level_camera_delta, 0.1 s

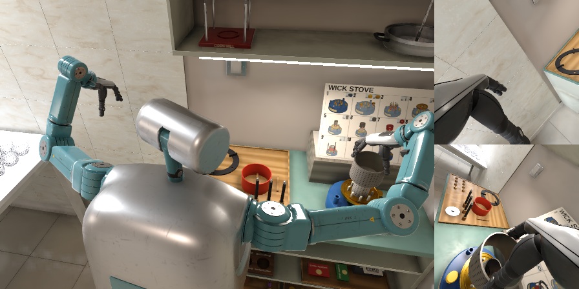R 493 666 733, -1 100 0, -58 -1 81, 96, tips 15 -15 122, 21 102 126, 4 100 126. L -424 583 989, 0 100 0, -32 0 -95, 96, tips 15 12 123, 21 -106 124, 4 -106 125. Base. Camera 940, -1 62 78, 100 2 0

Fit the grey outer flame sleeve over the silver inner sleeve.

R520508519500504498489t501524505i499488503m501488500 L500500499 B500500500
